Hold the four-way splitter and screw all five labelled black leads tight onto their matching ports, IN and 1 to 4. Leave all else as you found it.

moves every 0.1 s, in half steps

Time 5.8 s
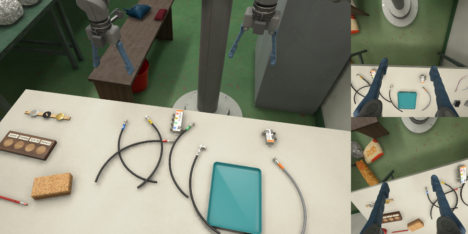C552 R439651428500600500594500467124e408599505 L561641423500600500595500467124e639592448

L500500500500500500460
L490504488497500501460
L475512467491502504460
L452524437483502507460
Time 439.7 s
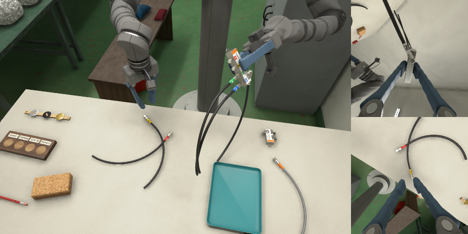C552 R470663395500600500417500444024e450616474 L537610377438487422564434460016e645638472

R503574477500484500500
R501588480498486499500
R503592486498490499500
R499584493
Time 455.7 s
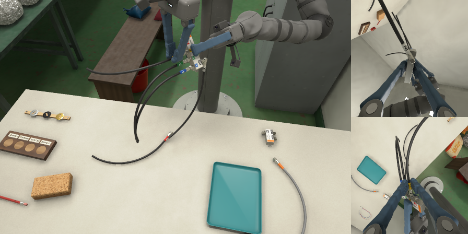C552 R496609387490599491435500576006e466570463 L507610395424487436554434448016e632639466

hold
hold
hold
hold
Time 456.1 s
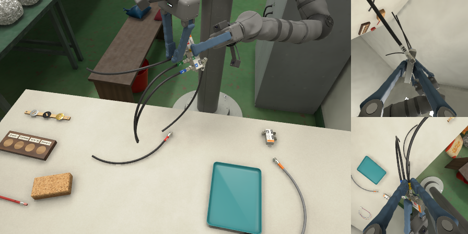C552 R496609387490599491435500576006e466570463 L507610395424487436554434448016e632639466

hold
hold
hold
hold
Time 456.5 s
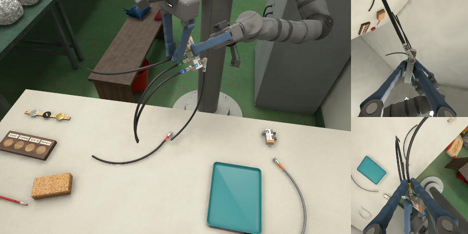C552 R496609387490599491435500576006e466570463 L507610395424487436554434448016e632639466

hold
hold
hold
hold
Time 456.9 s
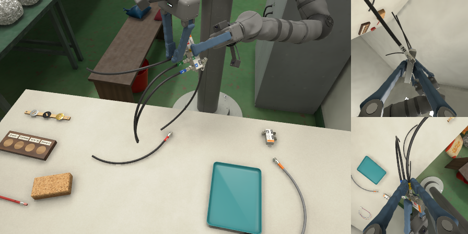C552 R496609387490599491435500576006e466570463 L507610395424487436554434448016e632639466

hold
hold
hold
hold
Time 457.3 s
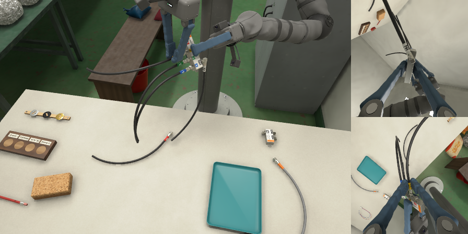C552 R496609387490599491435500576006e466570463 L507610395424487436554434448016e632639466

hold
hold
hold
hold
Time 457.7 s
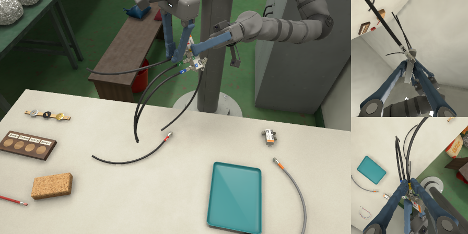C552 R496609387490599491435500576006e466570463 L507610395424487436554434448016e632639466

hold
hold
hold
hold
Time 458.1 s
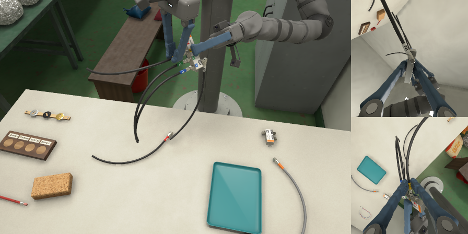C552 R496609387490599491435500576006e466570463 L507610395424487436554434448016e632639466

hold
hold
hold
hold
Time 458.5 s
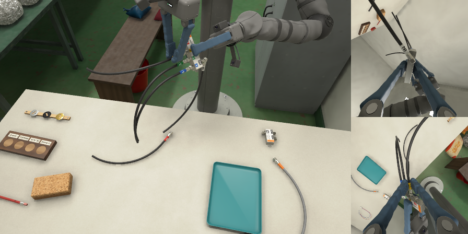C552 R496609387490599491435500576006e466570463 L507610395424487436554434448016e632639466

hold
hold
hold
hold
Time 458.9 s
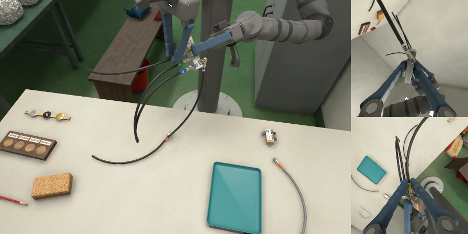C552 R496609387490599491435500576006e466570463 L507610395424487436554434448016e632639466

hold
hold
hold
hold
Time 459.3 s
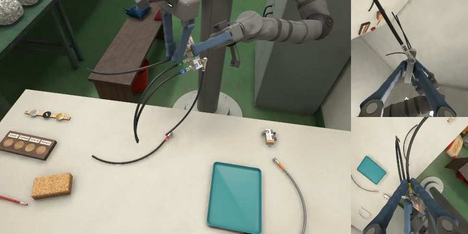C552 R496609387490599491435500576006e466570463 L507610395424487436554434448016e632639466

hold
hold
hold
hold
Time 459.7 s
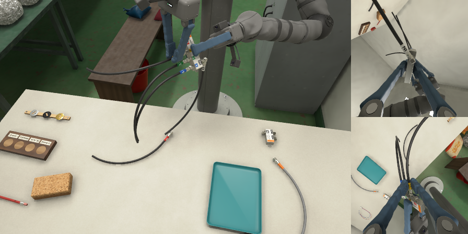C552 R496609387490599491435500576006e466570463 L507610395424487436554434448016e632639466

hold
hold
hold
hold
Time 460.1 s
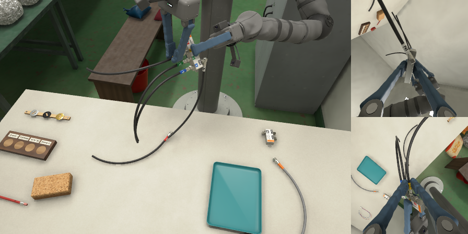C552 R496609387490599491435500576006e466570463 L507610395424487436554434448016e632639466

hold
hold
hold
hold
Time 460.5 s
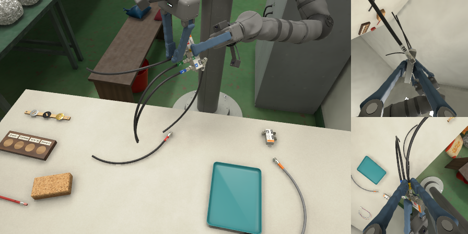C552 R496609387490599491435500576006e466570463 L507610395424487436554434448016e632639466

hold
hold
R502500501500500500514
hold
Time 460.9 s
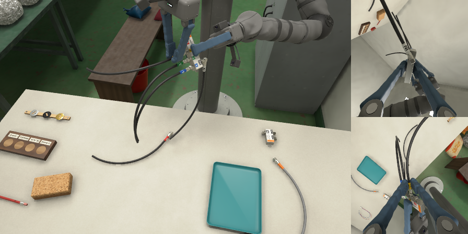C552 R496609387490599491435500576006e466570463 L507610395424487436554434448016e632639466

hold
hold
hold
hold
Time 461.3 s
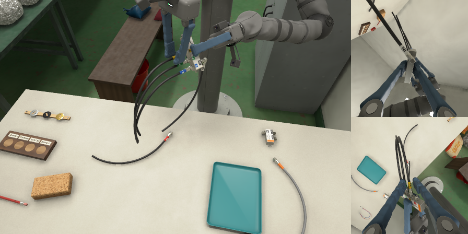C552 R496609387490599491435500576021e466570463 L506610395424488436554434448016e632639466

hold
hold
R504502502504500497500 L499500502511502510500
R511504510510502489500 L499500502542508537500
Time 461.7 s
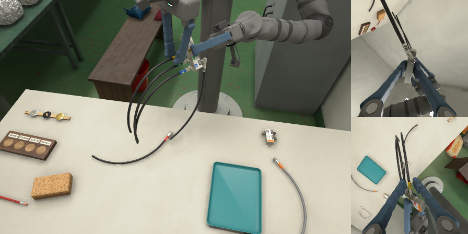C552 R496609387490599492435500576021e466570463 L507610395424488436554435447016e631639466

R519506516515502483500 L498500504573514563500
R525508522521502477500 L498500504596516584500
R526508520520502479500 L496500503608518592500
R519506515515500483500 L498500504611518595500
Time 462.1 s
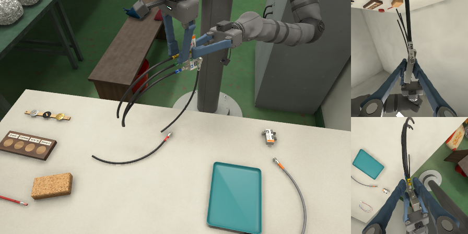C552 R499610390500600501436500577021e468570463 L506610395423488437564485425016e626647471

L498498504612518596500
R504500505 L498498504613518595500e434556554
L498496504600516585500e439546548
L499498502571510559500e457530532
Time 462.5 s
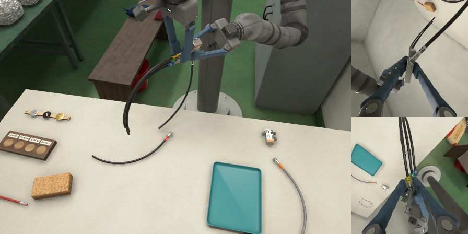C552 R501610391504600504436499577021e469570462 L506610396424487437546557433016e617656479

Le474518520
hold
hold
hold
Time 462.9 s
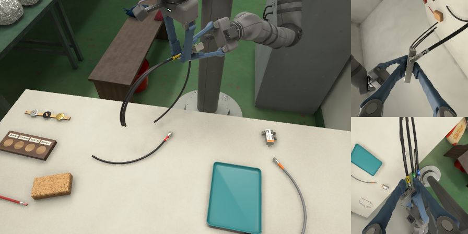C552 R501610391504600504436499577021e469570462 L506610396424488436536574443016e614658481

hold
hold
hold
hold
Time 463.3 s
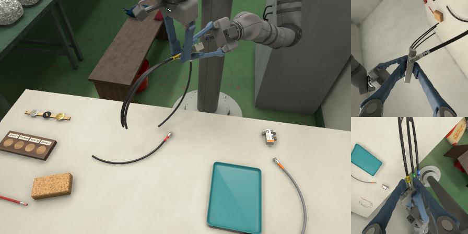C552 R501610391504600504436499577021e469570462 L506610396424488436536574443016e614658482

hold
R500502500500500500487
hold
hold
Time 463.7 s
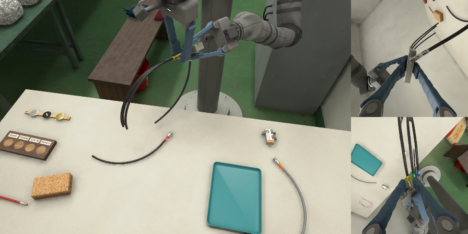C552 R501610391504600504436499577014e469570462 L506610396424488436536574443016e614658482

hold
R500500500
hold
R500500500500500500497 L500500500496500498500
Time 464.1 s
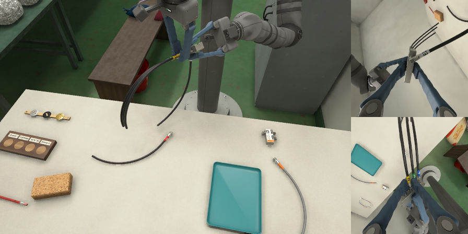C552 R501610391504600504436499577010e469570462 L506610396424488436536574443016e614658482

R500500500500500500497 L500500500469496477500
R500500500500500500497 L500500500435490446500
R500500500500500500497 L501500498404486421500
R502500501500500500497 L501500498387482405500
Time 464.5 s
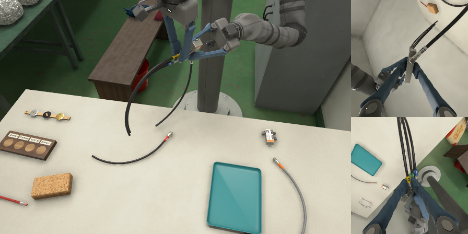C552 R500610391504600504436499577010e469570462 L506610396424487436551549430016e618655478

R502500501500500500497 L502498496379482399500
R502500501500500500497 L504498497376480395500
R502500501500500500497 L504498497374480395500
R503502499500500500497 L504496497377480398500
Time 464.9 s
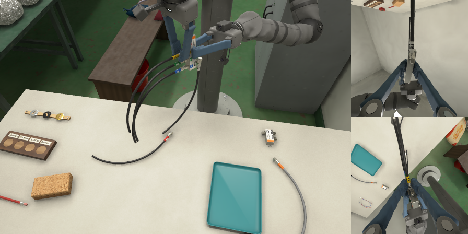C552 R500610391504600504436499577010e469570462 L506610395424487436564468430016e628645470

L502496496404486421500
L501498498440492451500
R500500500500500500497
R500500500500500500497
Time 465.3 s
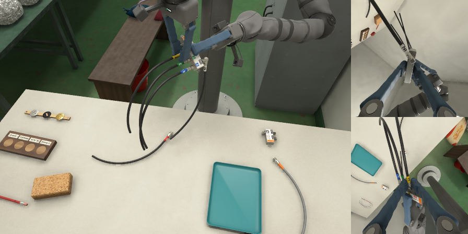C552 R501610391504600504436499577010e469570462 L507610395424488437549424456016e633637465

R500500500500500500497
R500500500500500500497
R500500500500500500497
R500500500500500500497
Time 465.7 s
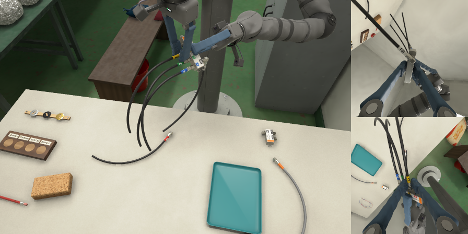C552 R501610391504600504436499577010e469570462 L507610395424488437548423457016e633637464

R500500500500500500497
R500500500500500500497
hold
hold
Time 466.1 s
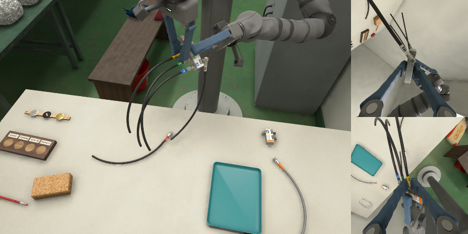C552 R500610391504600504436499577010e468570462 L506610395424488437548423457016e633637464

hold
hold
R502500501500500500511
hold
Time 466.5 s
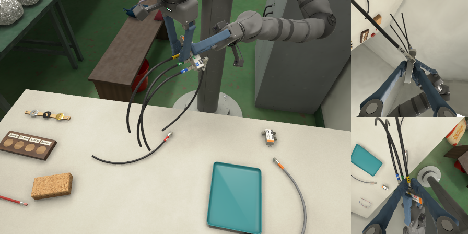C552 R500610391504600504436499577010e468570462 L506610395424488437548424457016e633637464

hold
hold
hold
hold
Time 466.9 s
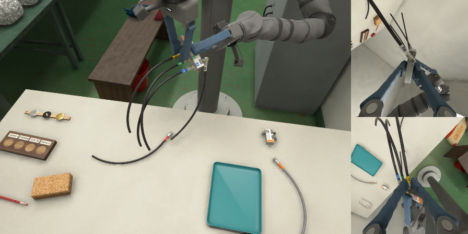C552 R501610391504600504436500577010e468570463 L507610395424488437548424457016e633637465

hold
R500502500
hold
hold
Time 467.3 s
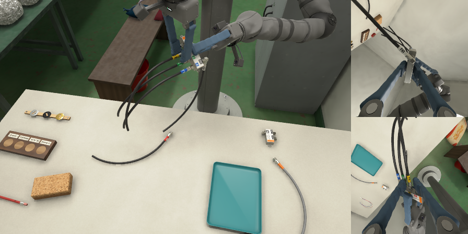C552 R501610391504600503436500577021e468570463 L506610395423488437548424457016e633637464

L500496500499500502500
L500496500526504524500
R498504499 L497498501562510554500
L496498503596516584500e461562541
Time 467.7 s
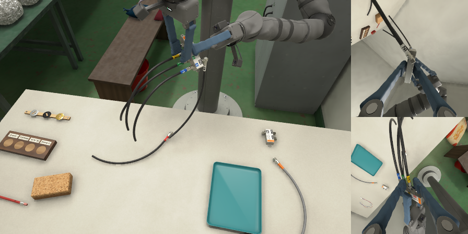C552 R501610391504600503436500577021e468570463 L506610395423488437553433448016e632639466

L495502504616518598500e449572550
L498502504624520605500e444574557
L497500505627520606500
L498498504626520608500
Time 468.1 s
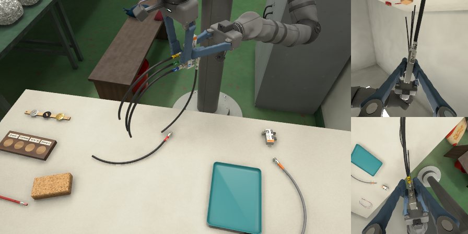C552 R501611391504600504436500577021e468570462 L506610396423487437563508422016e624649473

L498498504627520606500
L498498504602516586500
L499498502564510555500
hold
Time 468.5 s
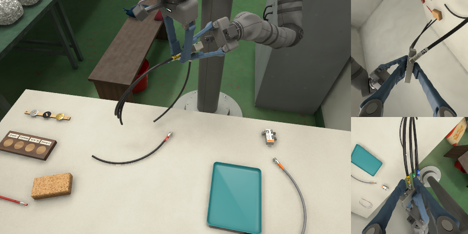C552 R500610391504600504436499577021e469570462 L506610396424488436537573443016e614658481

L499496502510502512500
hold
hold
hold
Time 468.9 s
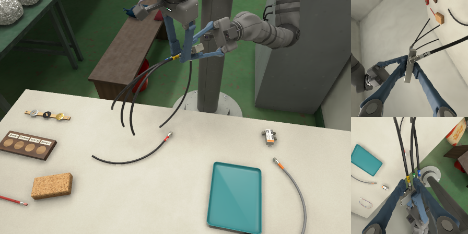C552 R500610391503600504436499577021e469570462 L506610396424488436533578446016e612659482

hold
hold
R500504500500500500486
hold
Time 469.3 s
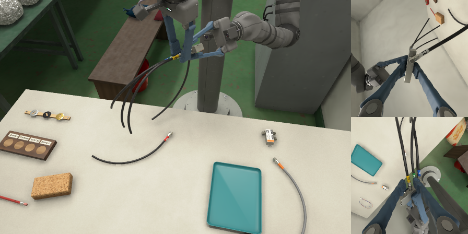C552 R500610391503600504436499577021e469570462 L506610396424488436533577446016e612659482

hold
hold
hold
hold
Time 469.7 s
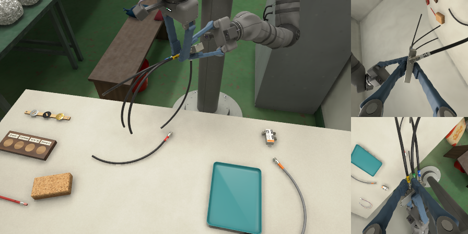C552 R500610391503600504436499577011e469570462 L506610396424488436533578446016e612659483

hold
R500502500500500500495
L499498502497500501500
L500498500473496479500
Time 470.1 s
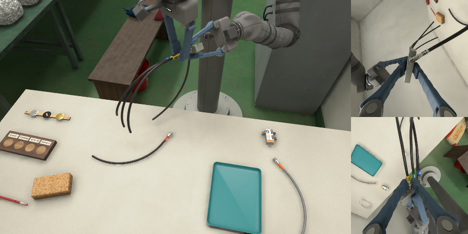C552 R500610391503600504436499577011e469570462 L505610396424488436533577446016e612659482

R502502501 L501500498434490448500
R503502499500500500504 L503500499403484418500
L504500497381482403500
L504500497376480395500
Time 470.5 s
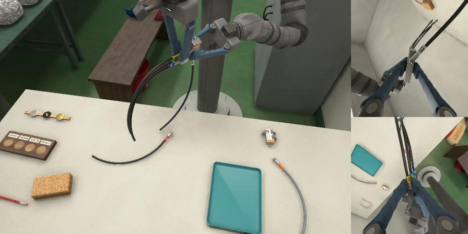C552 R500610391503600504436499577010e469570462 L506610396424487436557536426016e619654477

L504498497373480394500
L504498497371480393500e566416437
L504496497371480393500e562412437
L504496497397484415500e546426450
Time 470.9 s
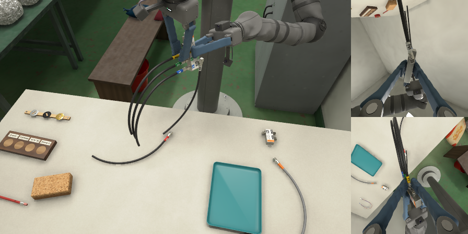C552 R500610391503600504436499577010e469570462 L506610395424488436561452437016e629643468

L503496499434490445500e529452470
Le514478487
R500502500 L500498500
hold
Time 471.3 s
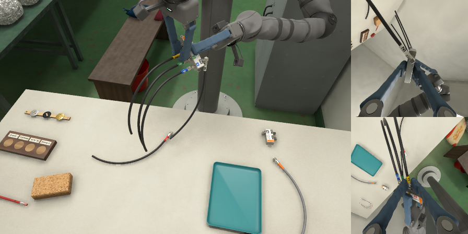C552 R501610391503600504436499577010e469570462 L507610395424488436548423457016e633636464

hold
hold
hold
hold
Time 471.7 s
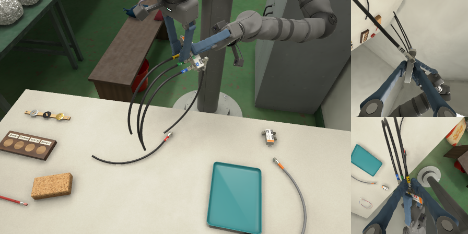C552 R500610391503600504436499577010e469570462 L506610395424488436548423457016e633636464

hold
hold
hold
hold
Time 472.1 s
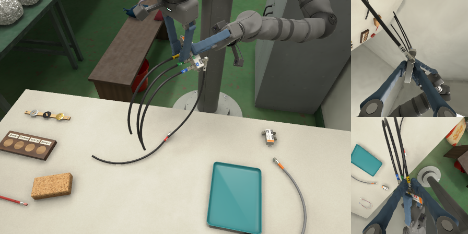C552 R500610391503600504436499577010e469570462 L506610395424488436548423457016e633636464

hold
hold
hold
hold
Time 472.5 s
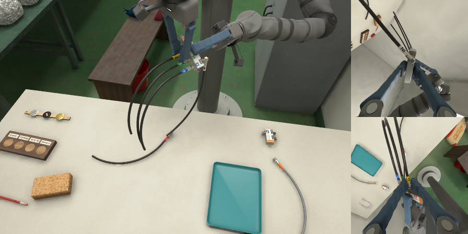C552 R500610391503600504436499577010e469570462 L506610395424488436548423457016e633636464

hold
hold
hold
hold
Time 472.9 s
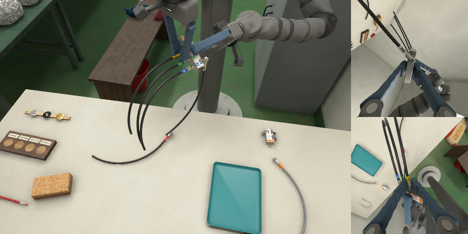C552 R500610391503600504436499577010e469570462 L506610395424488436548423457016e633636464

R500502500500500500511
hold
hold
hold
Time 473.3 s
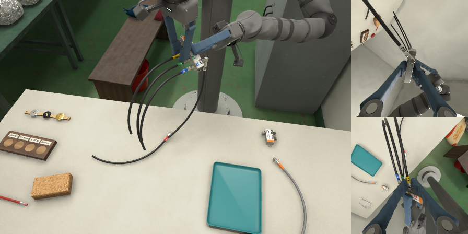C552 R500610391503600504436499577011e469570462 L506610395424488436548423457016e633636464

hold
hold
hold
hold
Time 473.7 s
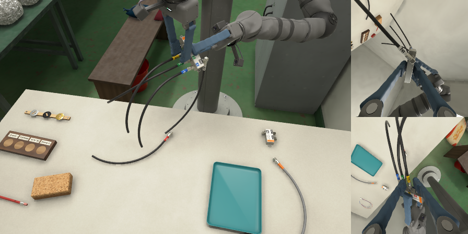C552 R500610391503600504436499577021e469570462 L506610395424488436548423457016e633636464

L500496500514502516500
L499498502550508546500
L496498503585514575500
L495500504611518595500
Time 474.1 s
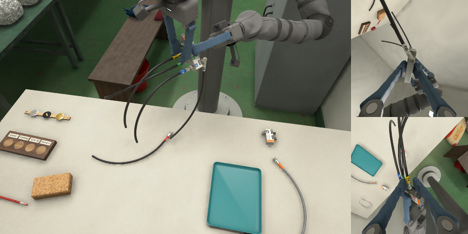C552 R500610391503600504436499577021e469570462 L506610395424488437557442442016e631640466

L496502503622520604500
L498502504626520608500
L498500504628520609500
L498498504628520609500
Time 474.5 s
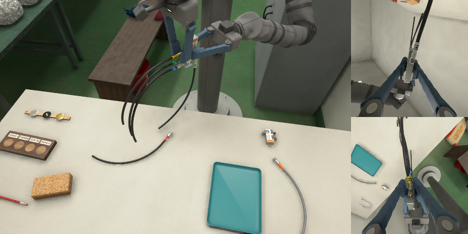C552 R501611391503600504436499577021e469570462 L506610396424487436560523423016e621652475

L498498504611518595500
L498498504574512565500e455532535
Le478514516
L499496502515504515500e496502503
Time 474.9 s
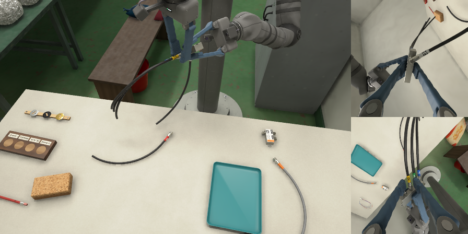C552 R500610391503600504436499577021e469570462 L505610396424488436535575444016e613659482

Le498500499
hold
hold
hold
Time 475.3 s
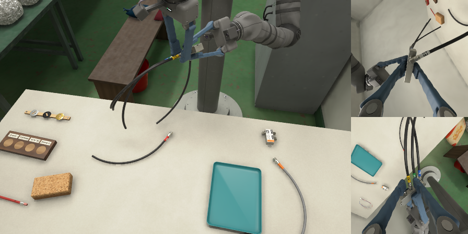C552 R500610391503600504436499577021e469570462 L505610396424488436533577446016e613659482

hold
hold
hold
hold
